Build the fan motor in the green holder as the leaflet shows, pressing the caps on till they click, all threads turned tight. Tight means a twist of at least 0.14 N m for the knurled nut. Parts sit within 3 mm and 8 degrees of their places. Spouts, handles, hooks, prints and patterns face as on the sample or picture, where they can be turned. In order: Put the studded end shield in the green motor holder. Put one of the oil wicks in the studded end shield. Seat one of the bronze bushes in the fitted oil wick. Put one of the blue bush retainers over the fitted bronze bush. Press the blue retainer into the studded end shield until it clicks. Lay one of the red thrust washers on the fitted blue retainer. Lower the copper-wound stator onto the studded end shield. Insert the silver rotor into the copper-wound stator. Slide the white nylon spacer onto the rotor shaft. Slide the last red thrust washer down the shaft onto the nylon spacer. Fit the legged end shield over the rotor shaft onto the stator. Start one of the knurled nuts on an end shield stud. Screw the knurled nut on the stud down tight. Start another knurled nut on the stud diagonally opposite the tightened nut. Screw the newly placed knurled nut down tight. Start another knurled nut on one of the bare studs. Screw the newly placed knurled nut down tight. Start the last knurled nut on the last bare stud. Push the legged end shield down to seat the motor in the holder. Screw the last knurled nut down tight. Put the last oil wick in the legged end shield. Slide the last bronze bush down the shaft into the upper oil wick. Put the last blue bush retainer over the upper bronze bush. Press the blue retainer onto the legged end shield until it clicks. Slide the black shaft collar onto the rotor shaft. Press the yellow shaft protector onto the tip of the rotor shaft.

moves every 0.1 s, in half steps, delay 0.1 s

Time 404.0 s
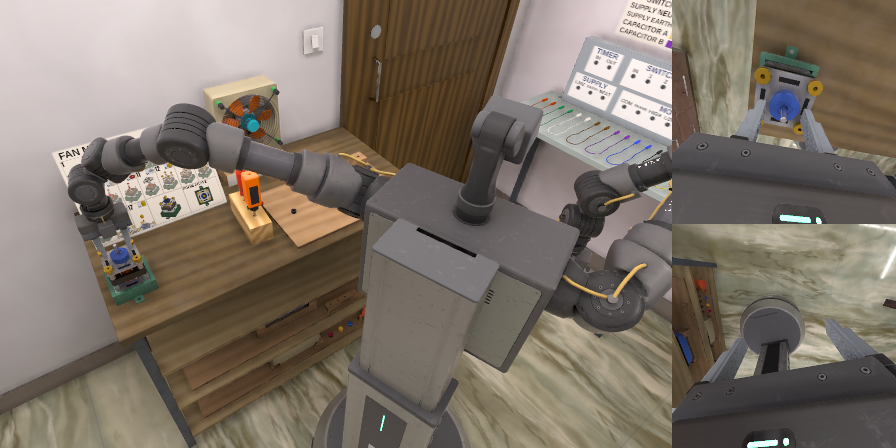C542 R645718435500600500581500442110e683602420 L363706445500600500583500556050e429615437

L500500500
hold
hold
hold
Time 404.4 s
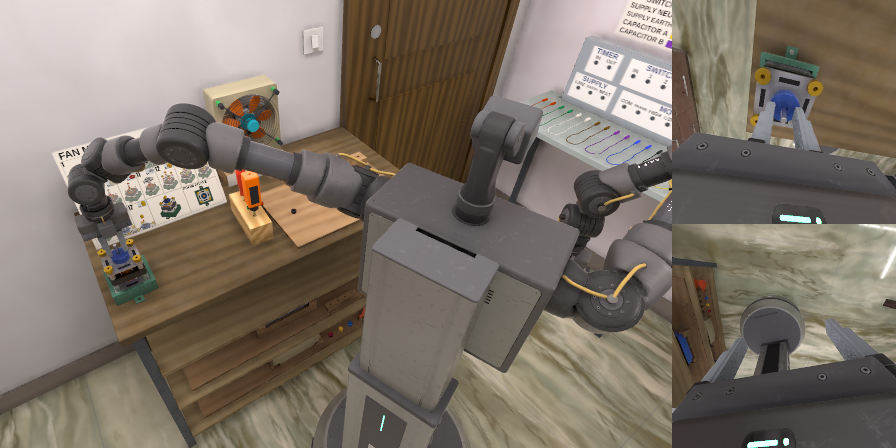C542 R645718435500600500581500442110e683602420 L363706445500600500583500556026e429615437

L500504500
L500506500
L500508500
L500508500
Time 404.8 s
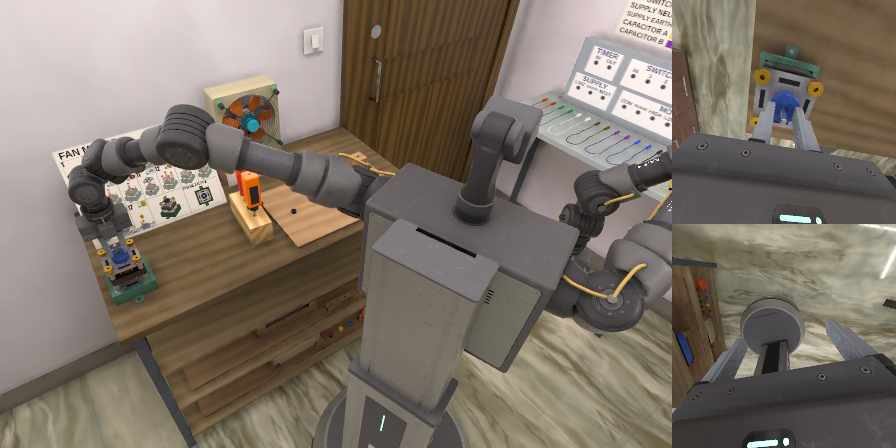C542 R645718435500600500581500442110e683602420 L363707445500600500583500556026e429615437

L500510500
L500514500
L500520500
L500524500
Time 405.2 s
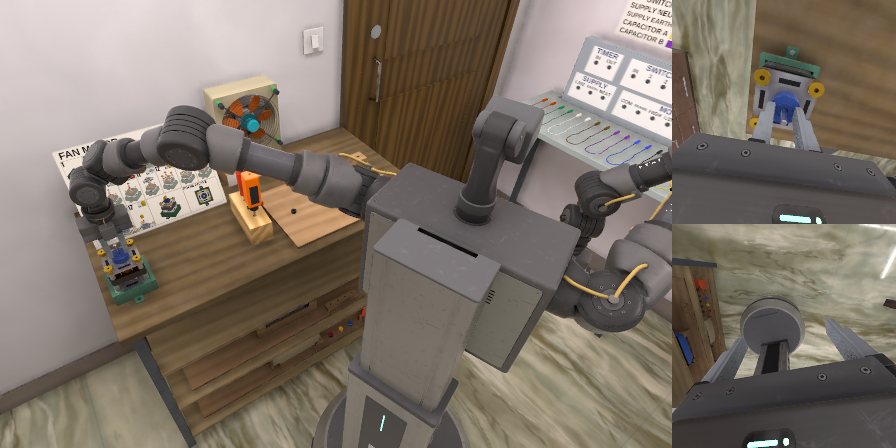C542 R645718435500600500581500442110e683602420 L363708445499600500583500556026e429616437

L500530500
L500534500
L501534502
hold
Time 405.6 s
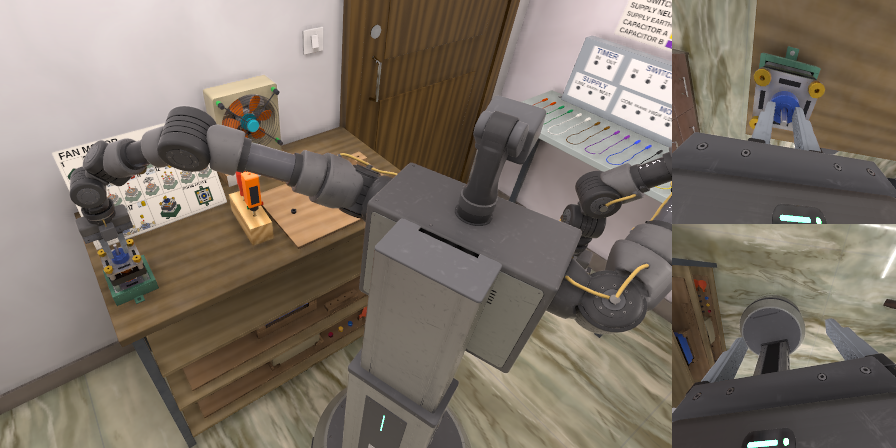C542 R646719435500600500581501441110e683602420 L363708445499600501583501556026e428617437

hold
L501518502
L501502502
L500490500
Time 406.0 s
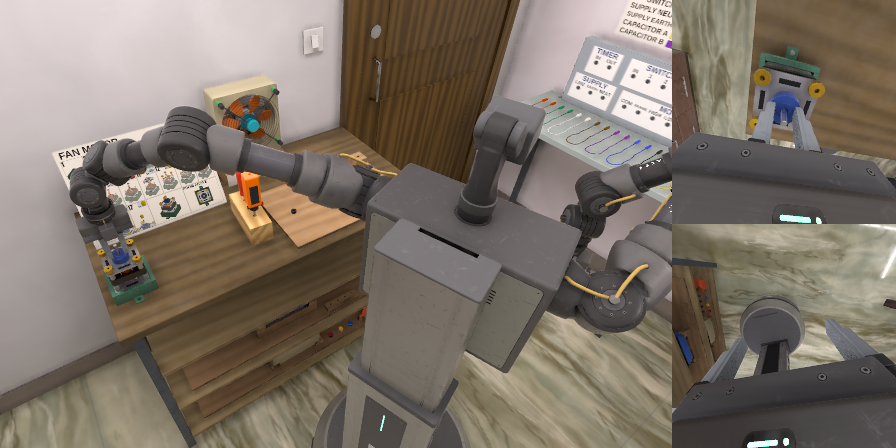C542 R645719435500600500581500442110e683602420 L363708445500600500583500556026e428617437

L500476500
L502454499
L504440500
L508444507
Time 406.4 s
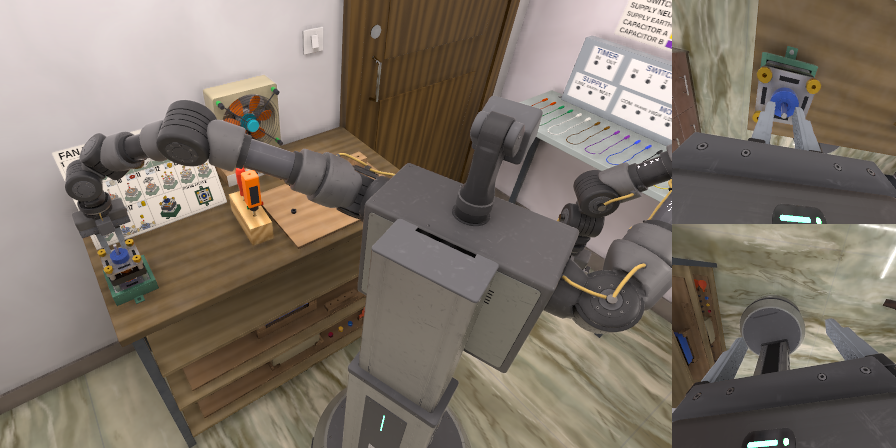C542 R645718435500600500581500442110e682602420 L363702445500600500583500556026e430614438

L511458519
L524472540
L537480558500500500510
L551484578
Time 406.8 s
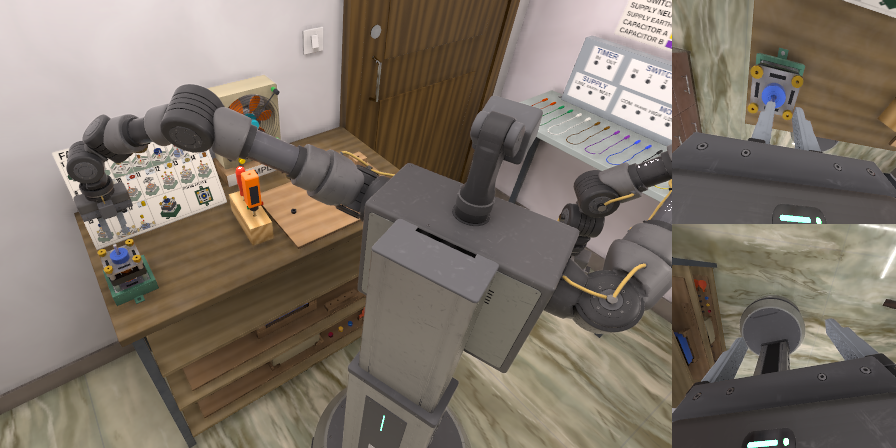C542 R645718435500600500581500442110e682602420 L367694451500600500583500556026e433606440

L556484588
L560488596
L559490594
L559494594
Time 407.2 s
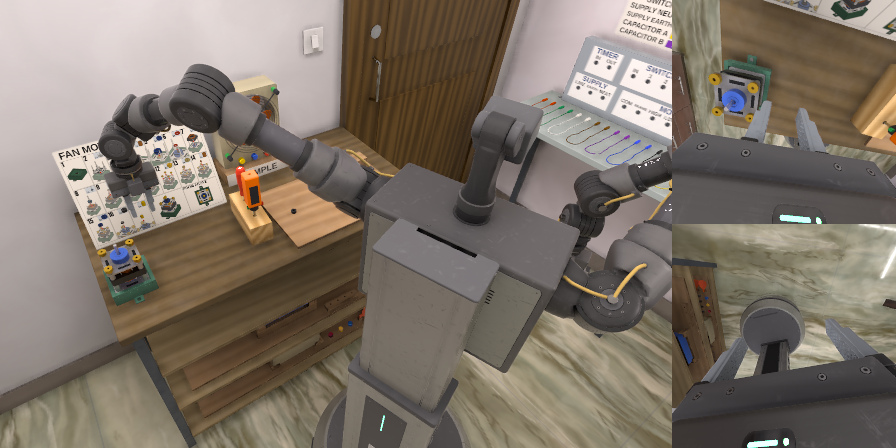C542 R645718435500600500581500442110e682602420 L380691471499600500583501556036e439597446

L559494594
L561496595e508492530
L561498595e507496532
L561500595
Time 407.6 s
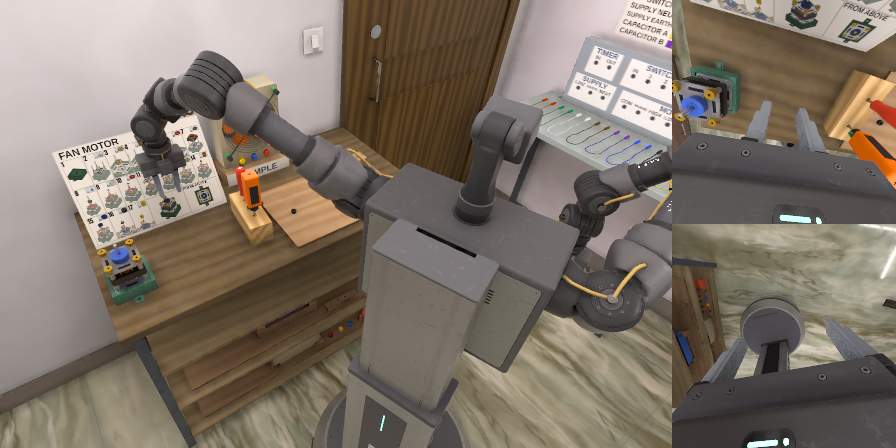C542 R645718435500600500581500442110e682602420 L393690491499600500583501556036e442594452

L563502594
L564504591
L566506590
L570510586
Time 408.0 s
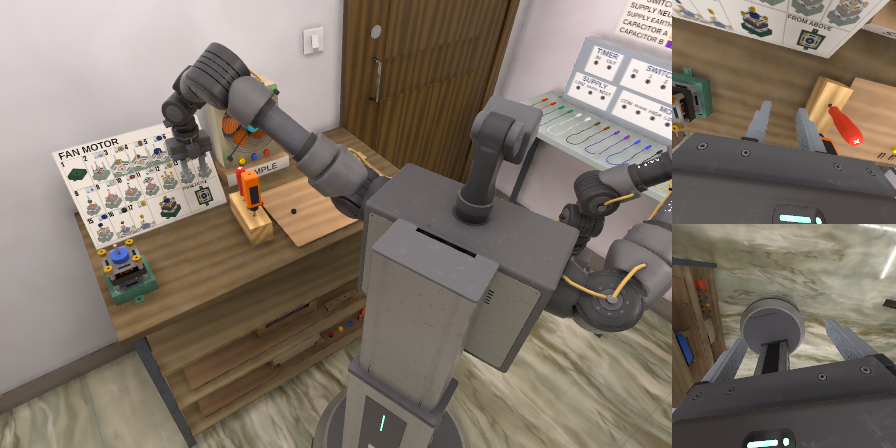C542 R645718435500600500581500442110e682602420 L406690510499600499583501556036e444594462

L572514585
L577518581
L579520575
L585526566
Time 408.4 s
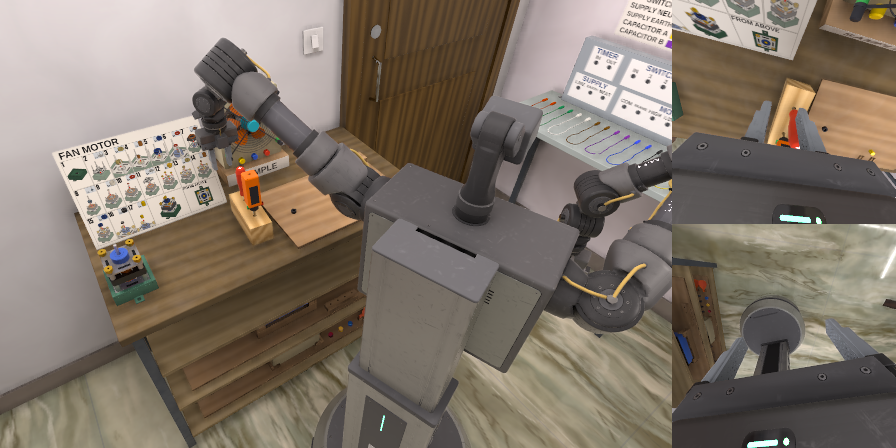C542 R645718435500600500581500442110e682602420 L420693525499600499583501556036e445595470

L589532555
L592540540
L594546524
L593552504
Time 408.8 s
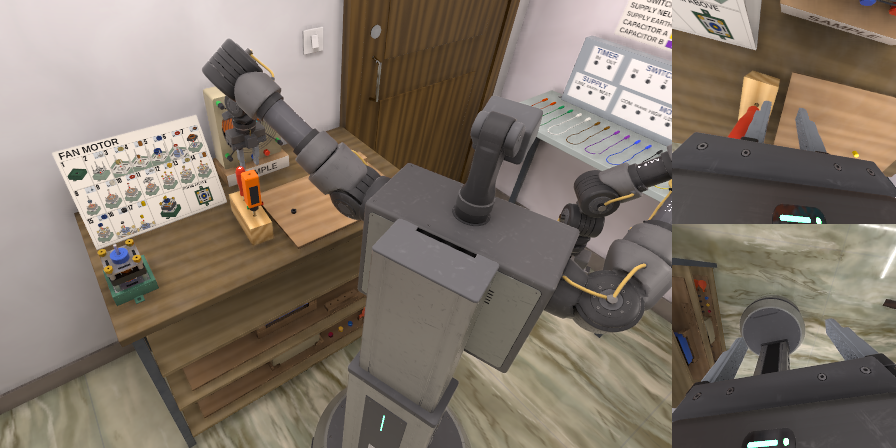C542 R645718435500600500581500442110e682602420 L438701535499600500583501556036e446599479

L591556487
L590558470501500497500
L582558458
L573558454
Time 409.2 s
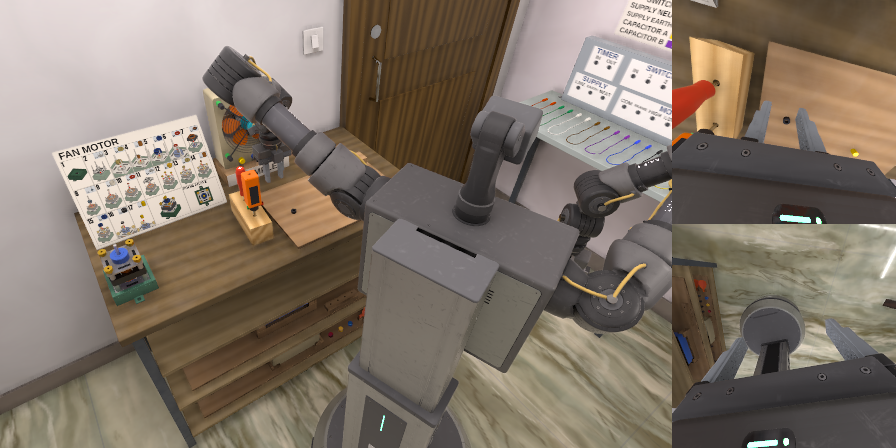C542 R645718435500600500581500442110e683602420 L459714531500600500583500556036e444606484

L561554453
L544546459
L533540466
L519530480
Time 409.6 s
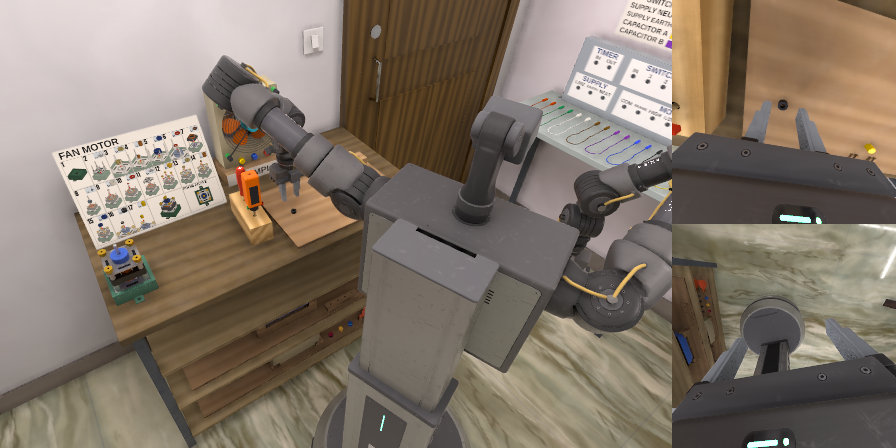C542 R645718435500600500581500442110e683602420 L469724522500600500583500556036e442611487

L510520489
L503510496
hold
hold
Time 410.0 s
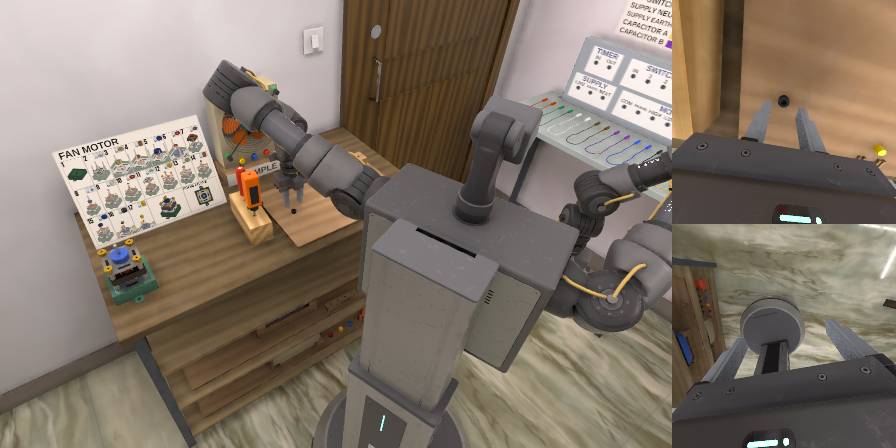C542 R645718435500600500581500442110e683602420 L471727521500600500583500556036e442613488

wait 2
L500510500
L500522500
L498530501
L498530501
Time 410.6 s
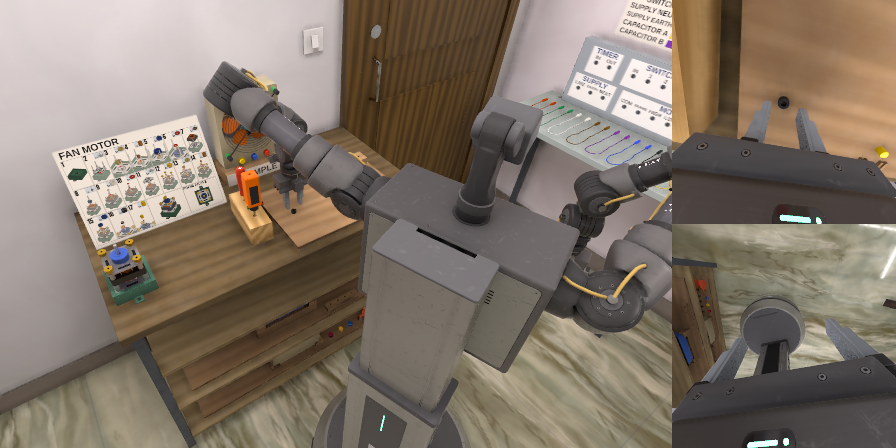C542 R645718435500600500581500442110e683602420 L471730521500600500583500556036e441616490

L499526498
L499518498
hold
L502502499
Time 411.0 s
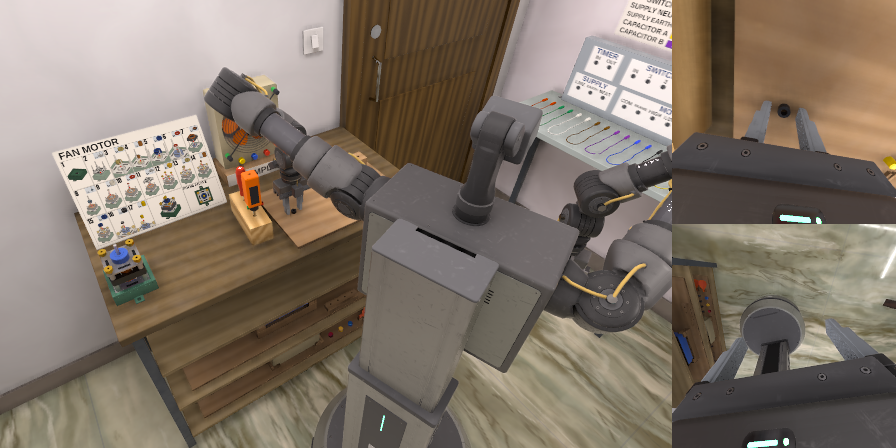C542 R645718435500600500581500442110e683602420 L470735521500600500583500556036e441619491

hold
L500500500500500500473
hold
hold
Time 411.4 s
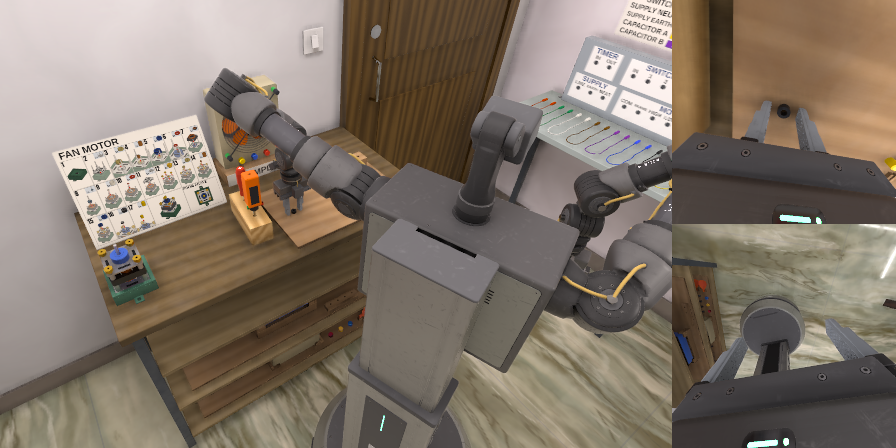C542 R645718435500600500581500442110e683602420 L470735521500600500583500556025e441619491

hold
hold
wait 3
L498490501
L495476507
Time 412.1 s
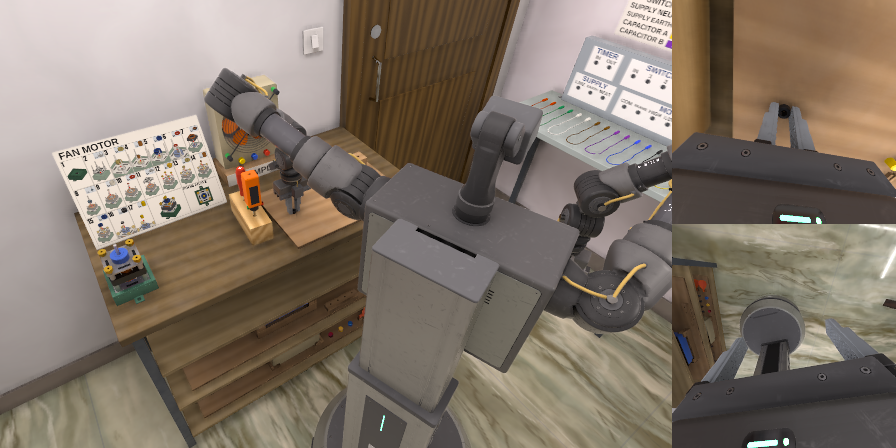C542 R645718435500600500581500442110e683602420 L470735521500600500583500556017e441619491

L481458520
L466444534
L451434546
L441428553
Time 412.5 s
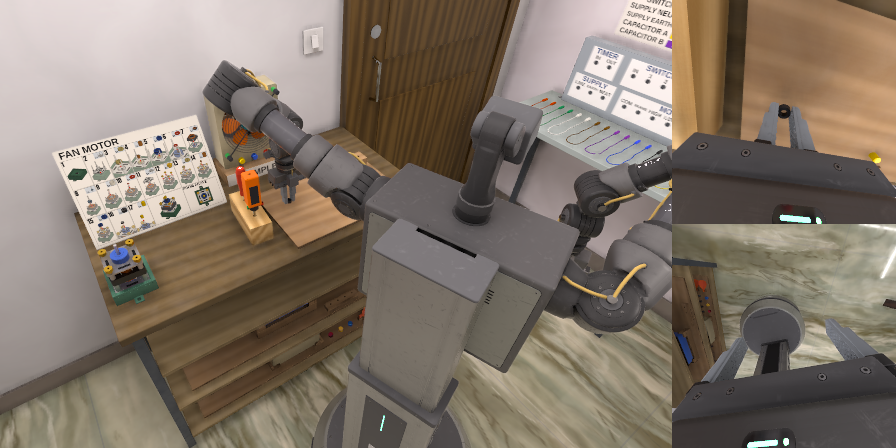C542 R645718435500600500581500442110e683602420 L465725526500600500583500556017e441614488

L431428555
L424432550
L417442536
L410450521
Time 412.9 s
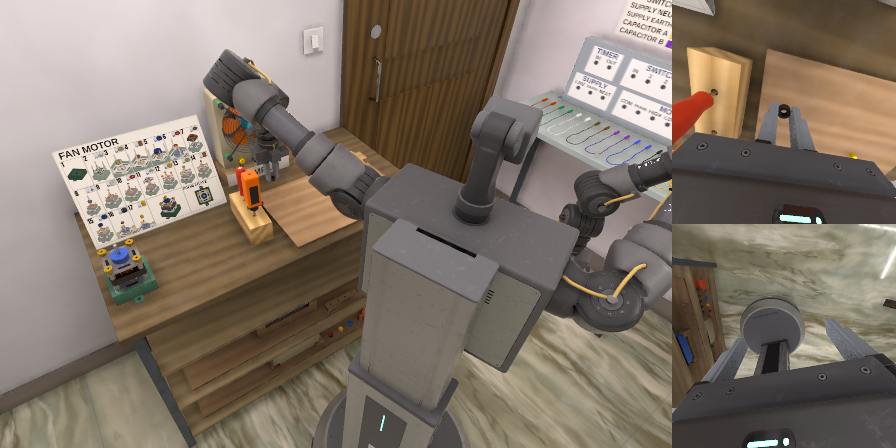C542 R645718435500600500581500442110e683602420 L451711537501600500583500556017e444606485

L410466497
L407474478
L409482455
L411488436
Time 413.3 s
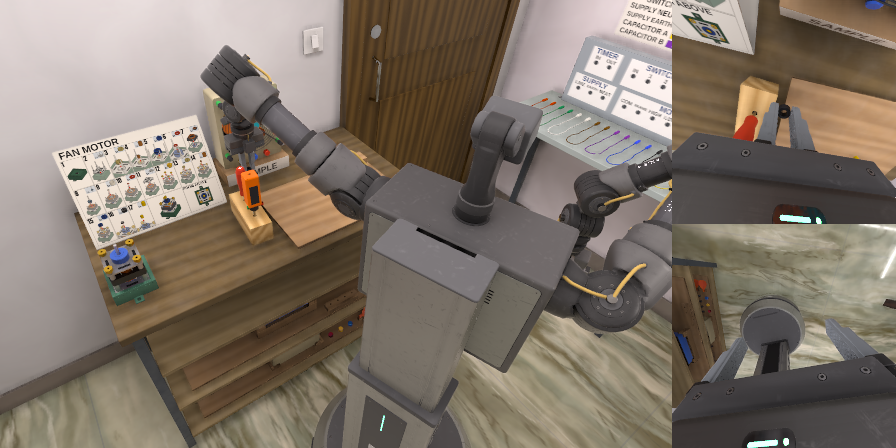C542 R645718435500600500581500442110e683602420 L429704534501600500583500556017e444602479

L416492423
L420494417
L424494412
L430494410
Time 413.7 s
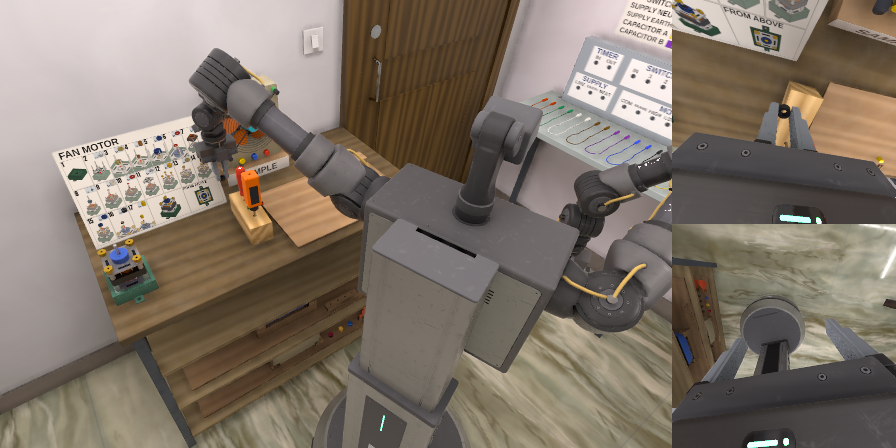C542 R645718435500600500581500442110e683602420 L414702519501600500583499556017e441601470

L432492406
L433490408
L434488405
L434488405
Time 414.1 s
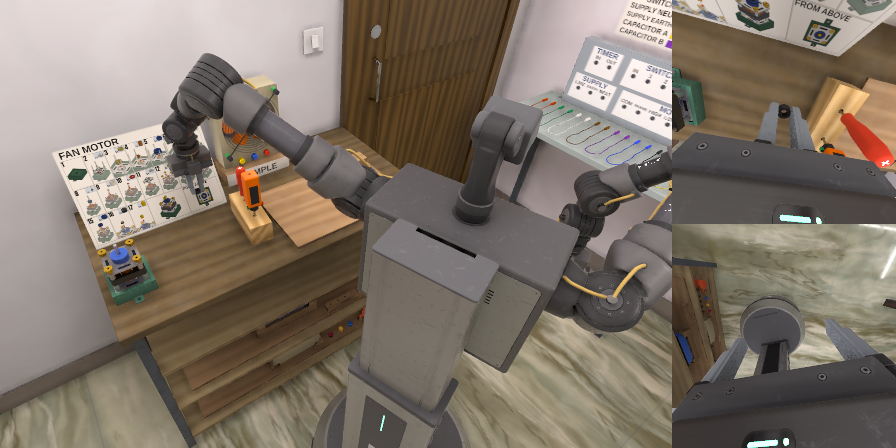C542 R645718435500600500581500442110e683602420 L400701500501600500583499556017e439599459

L437488406
L437486406
L439484405
L439482405
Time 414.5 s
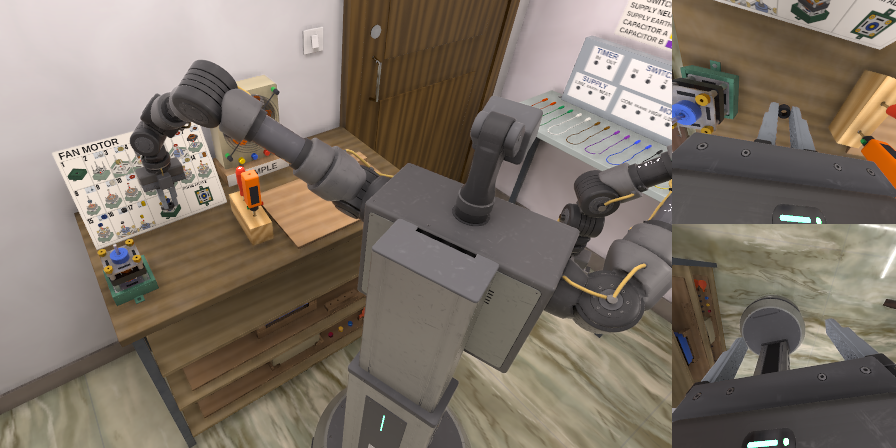C542 R645718435500600500581500442110e683602420 L387698481501600500583499556017e438599450

L439482405499500503500
L440482407
L440482409
L444482416
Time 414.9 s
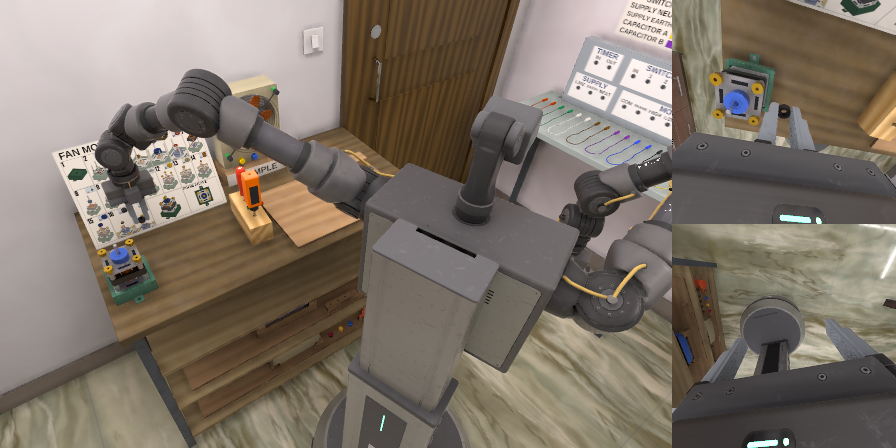C542 R645718435500600500581500442110e683602420 L372694458500600500583500556017e436602442

L454484429
L463488442
L475496461
L484504477
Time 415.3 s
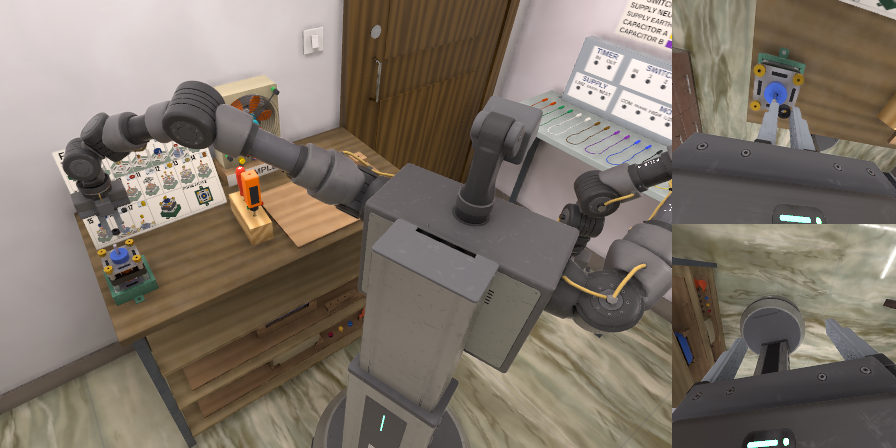C542 R645718435500600500581500442110e683602420 L365692447500600500583500556017e434605440

L492508488
hold
L500504500
hold
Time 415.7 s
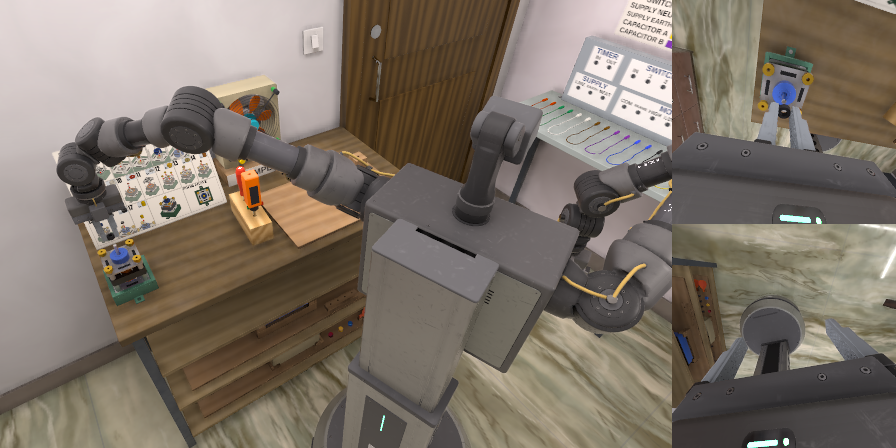C542 R645718435500600500581500442110e683602420 L363693445500600500583500556017e433607440

hold
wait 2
L500510500
L500520500
L500526500
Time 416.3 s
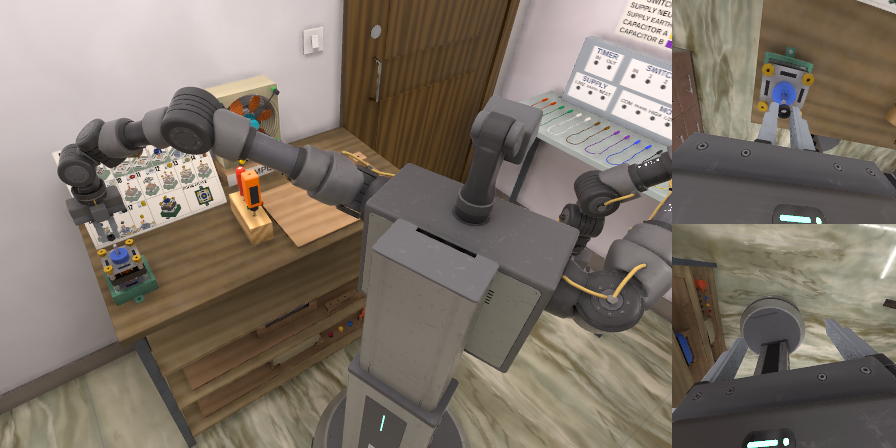C542 R645718435500600500581500442110e683602420 L363695445500600500583500556017e432608440

L498526501
L500524500
L500522500
L501528497
